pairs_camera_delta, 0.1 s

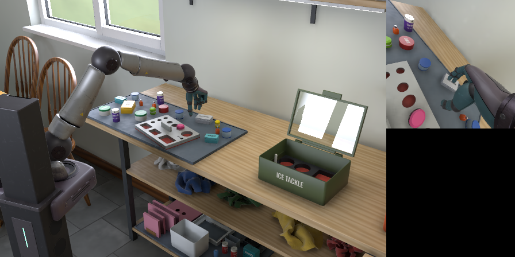R 5 -81 1946, 2 90 44, 39 -41 82, 56, tips 15 11 125, 24 82 125, 6 82 125, -10 41 64, -22 40 58. Base. Camera 879, -2 -90 -44

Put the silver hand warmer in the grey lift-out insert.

position x=+35 y=-5 z=+36 rotation rx=+0.1 ry=-0.3 rz=-0.6 grip=+1 thumb thumb_x=+0 thumb_y=+0 thumb_z=+0 index index_x=+0 index_y=+0 index_z=+0 middle middle_x=+0 middle_y=+0 middle_z=+0 ring ring_x=+0 ring_y=-1 ring_z=+1 little little_x=+0 little_y=-1 little_z=+1 | base forward=+0 left=+0 turn_left=+0.0
